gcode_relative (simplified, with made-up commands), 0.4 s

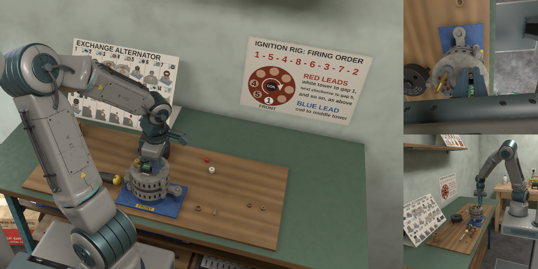R 389 -2 181, 0 0 -100, -100 -1 0, 8. Base. Camera -416 -314 1087, 73 17 -67, 26 -96 4

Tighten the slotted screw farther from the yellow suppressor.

G91 G1 X-1.1 Y0.2 Z-0.1 A-0.2 B-0.1 C-11.9 S17.8
